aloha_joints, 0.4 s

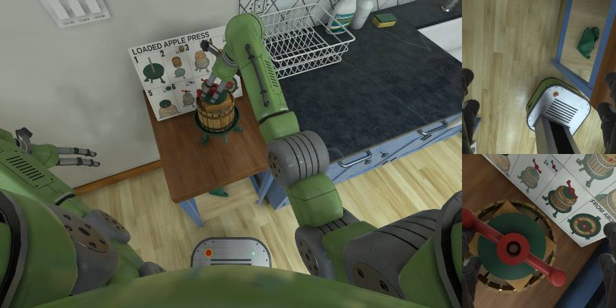R joints -19 15 76 22 42 -102 75, 655 47 1051, 37 31 -87, 88 -42 22, 126, tips 18 -73 147, 18 74 147, -18 74 146, -18 -74 147. L joints 53 -30 94 54 126 152 -173, 340 484 991, 15 -4 -99, 48 -87 10, 126, tips 18 74 147, 18 -74 147, -18 -74 147, -18 74 147. Torso joints 730. Base. Head 0 62. Camera 97 1 1558, 47 0 -88, 0 -100 0
[0.927, -0.526, 1.641, 0.944, 2.193, 2.644, -3.018, 1.00, 0.018, 0.074, 0.147, 0.018, -0.074, 0.147, -0.018, -0.074, 0.147, -0.018, 0.074, 0.147, -0.331, 0.255, 1.320, 0.381, 0.732, -1.781, 1.308, 1.00, 0.018, -0.073, 0.147, 0.018, 0.074, 0.147, -0.018, 0.074, 0.146, -0.018, -0.074, 0.147, 0.730, 0.000, 0.000, 0.000, 0.000, 1.083]

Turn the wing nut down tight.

[0.928, -0.514, 1.634, 0.935, 2.196, 2.642, -3.018, 1.00, 0.018, 0.074, 0.147, 0.018, -0.074, 0.147, -0.018, -0.074, 0.147, -0.018, 0.074, 0.147, -0.361, 0.388, 1.202, 0.331, 0.692, -1.725, 1.310, 1.00, 0.019, -0.074, 0.147, 0.018, 0.074, 0.147, -0.018, 0.074, 0.146, -0.018, -0.074, 0.147, 0.730, 0.000, 0.000, -0.001, 0.000, 1.083]
